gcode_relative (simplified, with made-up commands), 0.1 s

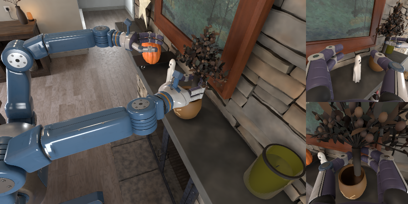R 755 -105 1623, 89 45 -5, 45 -90 0, 18, tips 0 -19 145, 12 17 147, -12 16 147. L 712 136 1634, 82 -57 2, -57 -82 0, 66, tips 0 42 146, 12 -41 147, -12 -41 147. Camera 459 -492 1963, 27 67 -69, 94 -34 4

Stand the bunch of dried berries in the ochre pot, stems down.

T1 G91 G1 X0.5 Y5.0 Z-1.0 A-0.1 B0.1 C-0.1 S3.4
T2 G91 G1 X0.0 Y0.0 Z0.0 A0.0 B0.0 C0.0 S66.8
